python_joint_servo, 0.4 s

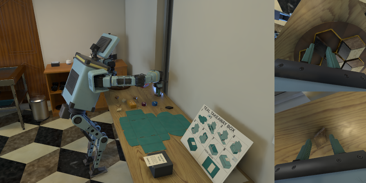R joints 116 33 -95 59 -87 86 -137, 645 -303 28, 0 0 -100, -30 -95 0, 52. L joints 105 49 -79 135 87 -98 12, 355 185 50, -1 1 -100, 96 29 0, 35. Torso joints 410. Base. Camera -517 -1827 880, 47 79 -40, 86 -51 0
right.servo_j([2.031, 0.583, -1.663, 1.038, -1.521, 1.494, -2.387])
right.gripper.move(0.052)
left.servo_j([1.837, 0.858, -1.371, 2.358, 1.523, -1.707, 0.211])
left.gripper.move(0.035)
torso.move(0.410)
base.move(0.000, 0.000, 0.000)

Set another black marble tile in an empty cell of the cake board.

right.servo_j([2.022, 0.581, -1.664, 1.032, -1.525, 1.485, -2.389])
left.servo_j([1.814, 0.856, -1.385, 2.358, 1.489, -1.694, 0.211])
left.gripper.move(0.000)
